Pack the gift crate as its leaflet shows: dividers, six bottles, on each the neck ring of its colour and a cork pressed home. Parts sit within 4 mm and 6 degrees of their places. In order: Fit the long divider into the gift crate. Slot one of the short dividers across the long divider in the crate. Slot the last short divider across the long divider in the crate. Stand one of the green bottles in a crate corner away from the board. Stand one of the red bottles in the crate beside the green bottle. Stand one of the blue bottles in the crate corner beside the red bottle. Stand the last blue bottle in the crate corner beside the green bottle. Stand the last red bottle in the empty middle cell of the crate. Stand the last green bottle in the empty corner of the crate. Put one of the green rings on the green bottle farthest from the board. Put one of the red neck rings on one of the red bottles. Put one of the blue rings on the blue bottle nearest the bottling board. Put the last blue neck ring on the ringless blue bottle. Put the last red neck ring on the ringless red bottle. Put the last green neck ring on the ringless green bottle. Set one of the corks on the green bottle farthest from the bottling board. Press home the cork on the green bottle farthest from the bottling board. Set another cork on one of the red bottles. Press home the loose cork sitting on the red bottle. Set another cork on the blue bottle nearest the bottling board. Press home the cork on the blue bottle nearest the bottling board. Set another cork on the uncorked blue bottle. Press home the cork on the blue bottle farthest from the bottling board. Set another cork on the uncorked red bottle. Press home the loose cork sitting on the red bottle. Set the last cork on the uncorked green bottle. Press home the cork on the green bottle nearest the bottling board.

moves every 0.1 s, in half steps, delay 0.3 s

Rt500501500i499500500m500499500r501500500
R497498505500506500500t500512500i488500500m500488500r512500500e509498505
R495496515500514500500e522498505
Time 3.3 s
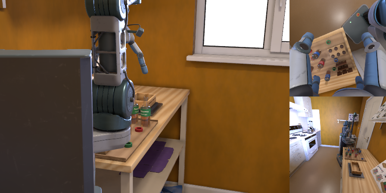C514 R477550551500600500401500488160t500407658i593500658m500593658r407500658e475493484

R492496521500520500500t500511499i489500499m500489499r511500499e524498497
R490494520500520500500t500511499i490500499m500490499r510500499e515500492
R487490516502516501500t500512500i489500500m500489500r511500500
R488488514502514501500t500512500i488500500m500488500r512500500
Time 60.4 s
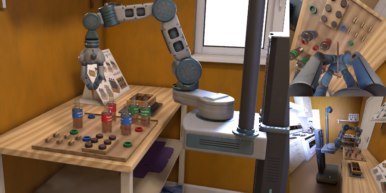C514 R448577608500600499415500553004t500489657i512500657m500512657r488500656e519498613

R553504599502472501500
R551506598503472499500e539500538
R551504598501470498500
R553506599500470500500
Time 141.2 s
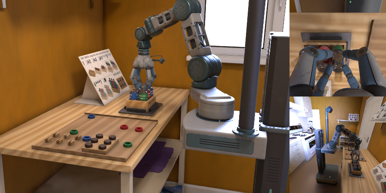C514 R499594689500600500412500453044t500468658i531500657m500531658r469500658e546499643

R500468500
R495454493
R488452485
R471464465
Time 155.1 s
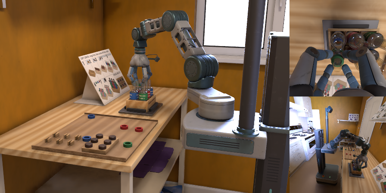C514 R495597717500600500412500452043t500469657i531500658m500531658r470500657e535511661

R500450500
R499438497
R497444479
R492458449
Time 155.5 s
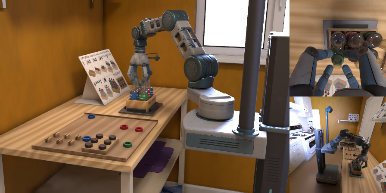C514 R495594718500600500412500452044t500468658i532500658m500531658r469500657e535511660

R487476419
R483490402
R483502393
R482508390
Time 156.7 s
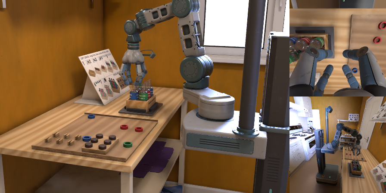C514 R487586668500600500412500453044t500468658i532500658m500531658r469500657e543495630

R482530394
R482532394
R485538401
R485542410
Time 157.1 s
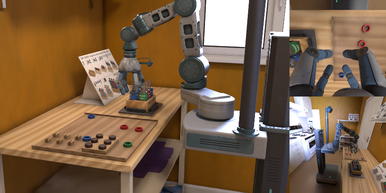C514 R483592646500600500412500453044t500468658i532500658m500531658r469500657e543494624

R490542432
R494538459
R498528481
hold
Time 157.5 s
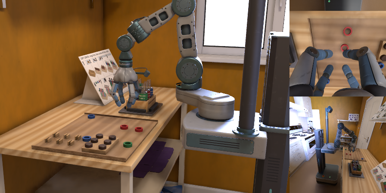C514 R480600625500600500412501453044t500469658i532500658m500531658r469500657e538494618

R500502500
hold
hold
hold
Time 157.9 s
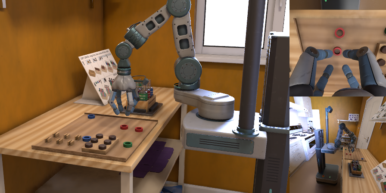C514 R479606619501600500412501452044t500469658i532500658m500531658r469500657e533494616

R499518502
R501538503
R501556503
R501562503
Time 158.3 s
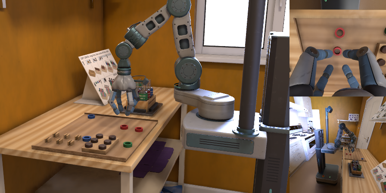C514 R479606619500600500412500452044t500469658i532500658m500531658r469500657e534494616

R499554502
R500540500
R500526500
R500518500
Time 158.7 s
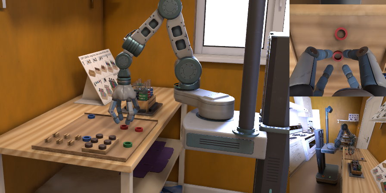C514 R479618619501600500412501452044t500469658i532500658m500531658r469500657e525496617

R500510500
hold
hold
Rt500505500i495500500m500495500r505500500
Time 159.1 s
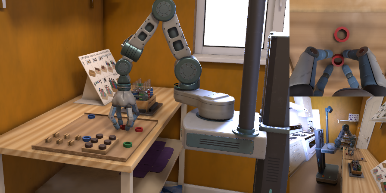C514 R479623619500600500412500452044t500469658i532500658m500531658r469500657e519498617

hold
Rt500506500i495500500m500494500r505500500
Rt500506500i495500500m500494500r505500500
Rt500506500i495500500m500494500r505500500
Rt500501500i498500500m500499500r502500500
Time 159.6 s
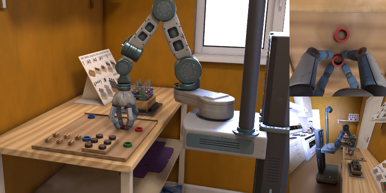C514 R479623619500600500412500452037t500472658i528500658m500528658r473500657e519498617

Rt500503498i495500498m500494498r504500498
Rt500506497i491500496m500491496r508500496
Ri492500496
R502504501500500500500t500505498
hold
R502500501
R500496500
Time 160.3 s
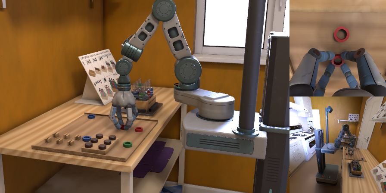C514 R479623619500600500412500452030t500476657i525500657m500525658r476500657e519498617

R500492500
R500488500
R500484500
R502474505
R503462513
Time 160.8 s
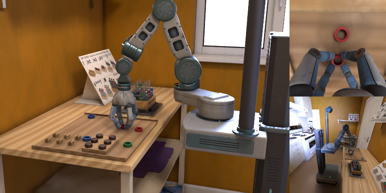C514 R479623619500600500412500452030t500476657i525500657m500525658r476500657e520498617

R505448534
R508436560
R512430582
R514434592
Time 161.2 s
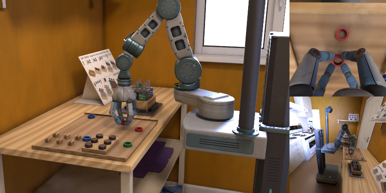C514 R479617621500600500412500452030t500476657i525500657m500525658r476500657e525496617

R515438595
R515440598
R515440599
R515444599
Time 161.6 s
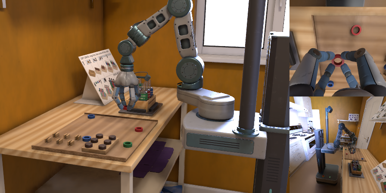C514 R481603636500600500412499452030t500476657i525500657m500525658r476500657e537494622

R514448601
R515452604
R515458607
R515464607
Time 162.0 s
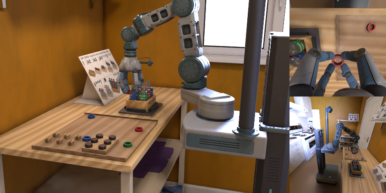C514 R484591657500600499412500452030t500476657i525500657m500525658r476500657e542494627

R516472609
R517478612
R516492605
R513508590
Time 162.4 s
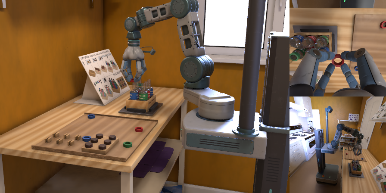C514 R488581679500600499412499452030t500476657i525500657m500525658r476500657e541496635

R509522563
R504532531
R500530509
hold
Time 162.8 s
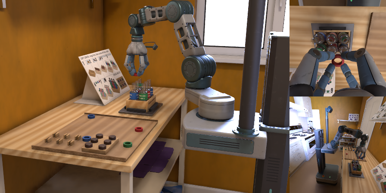C514 R491579701500600499412499452030t500476657i525500657m500525658r476500657e538501647

hold
hold
hold
R499502497
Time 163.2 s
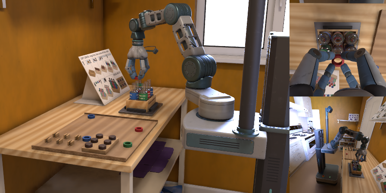C514 R492585705500600499412500452030t500476657i525500657m500525658r476500657e536504651

R499506497
R499508497
R498510499
R500510500
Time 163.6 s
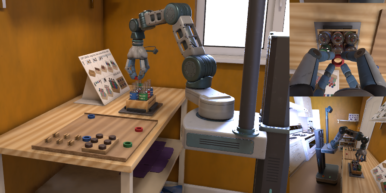C514 R492585705500600500412500452030t500476657i525500657m500525658r476500657e536503651

R500512500
R500512500
R500512500
R501512498
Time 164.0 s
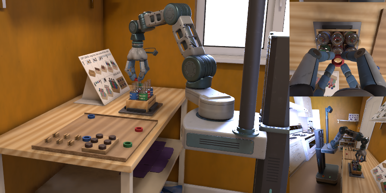C514 R491587704500600499412500452030t500476657i525500657m500525658r476500657e536504651

R501512498
R500512500
R500512500
R500510500
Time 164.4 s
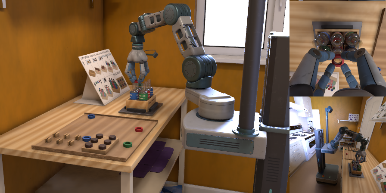C514 R492590704500600499412500452030t500476657i525500657m500525658r476500657e536504651

R500510500
R500512500
R500512500
R500510500
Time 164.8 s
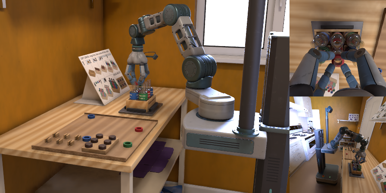C514 R492592704500600499412500452030t500476657i525500657m500525658r476500657e535504652

R500510500
R500512500
R500512500
R500512500
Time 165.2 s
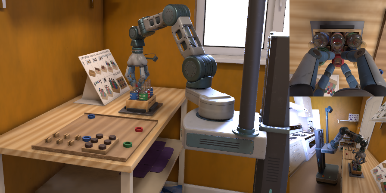C514 R492594704500600499412500452030t500476657i525500657m500525658r476500657e535505652

R500508500
hold
R500500500
hold
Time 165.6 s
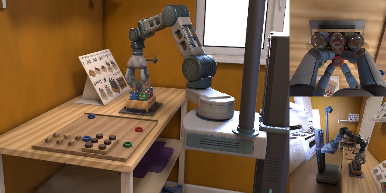C514 R491597704500600500412500452030t500476657i525500657m500525658r476500657e535505653

hold
hold
hold
hold
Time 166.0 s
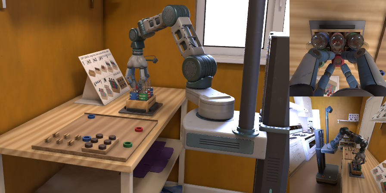C514 R492597704500600500412500452030t500476657i525500657m500525658r476500657e535505653

Rt500502499i497500499m500496498r504500499
Rt500501500i500500499m500499500r501500500
Rt500498500i502500500m500502500r498500500
Rt500496500i504500500m500504500r496500500
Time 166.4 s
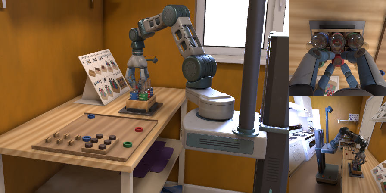C514 R492596704500600500412500452030t500476657i525500657m500525658r476500657e535505653

Rt500494500i506500500m500506500r494500500
Rt500495500i504500500
Rm500503500
hold
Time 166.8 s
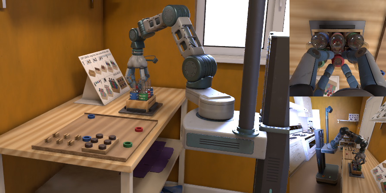C514 R492597704500600500412500452037t500472657i528500657m500528658r473500657e535505653

R500488500
R500470500
R498450499
R498438499
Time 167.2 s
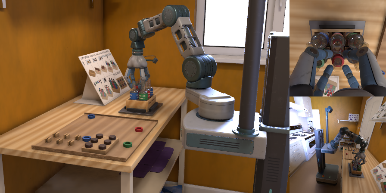C514 R492596704500600499412500452044t500468657i531500657m500532658r469500657e535505653

R488442489
R470456471
R448478453
R429500437
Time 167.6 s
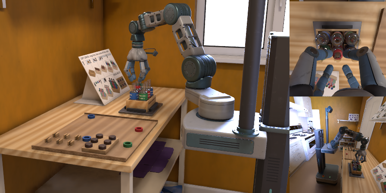C514 R491586704500600500412500452044t500468657i531500657m500532658r469500657e536504651

R421514431
R420522428
R421526431
R423532432
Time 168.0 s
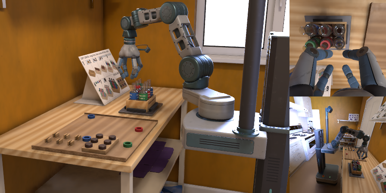C514 R479582694500600500412500452044t500468657i531500657m500532658r469500657e532502646

R423536432
R423536432
R423538432
R424540432
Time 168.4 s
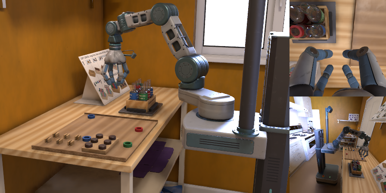C514 R463588679500600500412500452044t500468657i531500657m500532658r469500657e521504640

R429544437
R437546443
R452546458
R471540474
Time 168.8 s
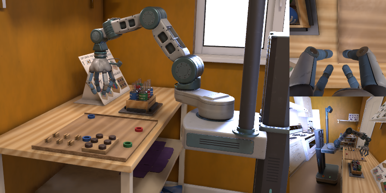C514 R446597664500600500412500452044t500468657i531500657m500532658r469500657e509508635

R488528489
hold
hold
hold
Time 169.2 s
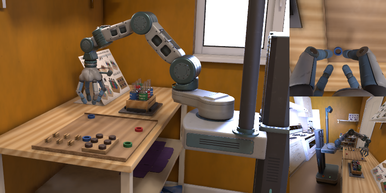C514 R438606657500600500412500453044t500468657i531500657m500532658r469500657e500513632

R500518500
R500538500
R500554500
R499560502
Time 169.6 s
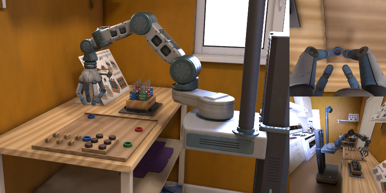C514 R437607657500600500412500452044t500468657i531500657m500532658r469500657e499513632

R499552502
R500540500
R501528498
R500520500
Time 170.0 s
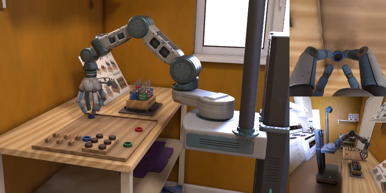C514 R437618657500600500412500452044t500468657i531500657m500532658r469500657e496517633

hold
hold
Rt500505500i496500500m500495500r505500500
hold
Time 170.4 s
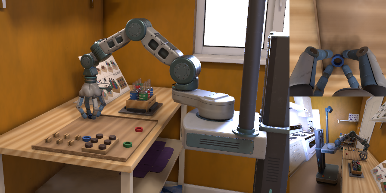C514 R437623657500600500412500452044t500468657i531500657m500532658r469500657e494520634

Rt500505500i496500500m500495500r505500500
Rt500505500i496500500m500495500r505500500
Rt500505500i496500500m500495500r505500500
Rt500505500i496500500m500494500r505500500
Rt500502499i497500499m500496498r504500498
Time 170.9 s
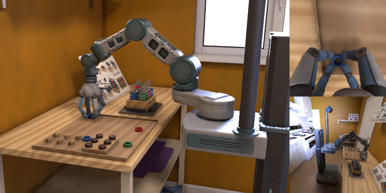C514 R437623657500600500412500452036t500473657i528500657m500528658r473500657e494520634

Rt500505497i492500496m500491496r508500496
hold
Ri493500497
Rt500504498m500493497
R500500500
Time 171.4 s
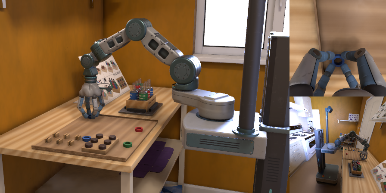C514 R437623657500600500412500452030t500476657i525500657m500525658r476500657e494520634

R500496500
R500494500
R500490500
R500486500
R502480501
R507470504
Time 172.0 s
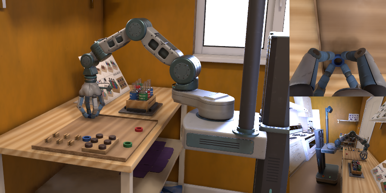C514 R437623657500600500412500452030t500476657i525500657m500525657r476500657e494520634

R515458510
R533444523
R551434537e557464516
R564432546
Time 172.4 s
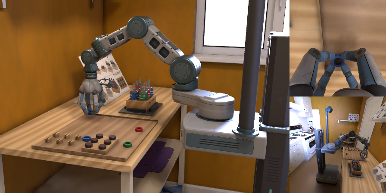C514 R438618657500600500412500452030t500476657i525500657m500525657r476500657e496518633

R569436549
R571440550
R573440551
R574440553
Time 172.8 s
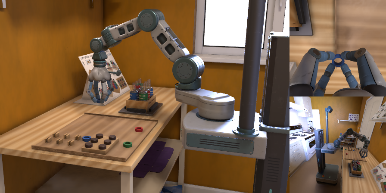C514 R449604665500600500412500452030t500476657i525500657m500525657r476500657e507510636

R573442551
R573444551
R574448553
R574452553
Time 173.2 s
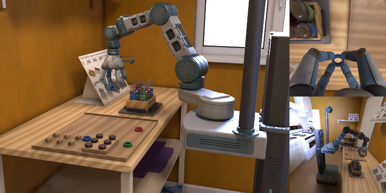C514 R464591676499600500412499452030t500476657i525500657m500525657r476500657e520503638

R571460550
R558484541
R543508531
R522526518
